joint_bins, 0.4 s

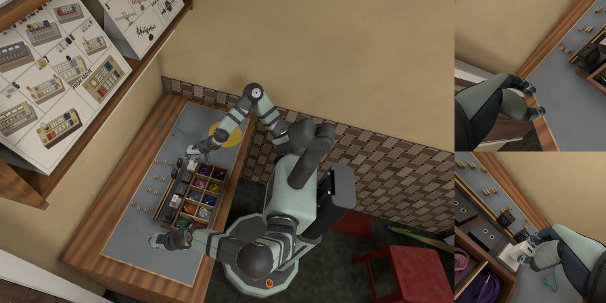R joints 133 26 45 119 51 16 1, 510 -148 106, 2 2 -100, 100 -9 2, 17, tips 13 24 104, 20 53 106, 5 53 105, -9 35 47. L joints 161 31 6 120 21 0 -24, 501 290 160, 1 0 -100, -100 0 -1, 32, tips 13 -17 104, 20 -62 105, 5 -62 106, -8 -34 55. Torso joints 638. Base. Camera 292 559 1224, 4 -59 -81, -97 -21 10

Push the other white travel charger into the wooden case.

125 127 127 127 127 131 128 5 129 134 125 127 124 126 128 125 125 128 129 128 128 128 128 128 128 128 128 103 128 128 128 128 128 128 128 128 128 128 128 128 128 128 128 128
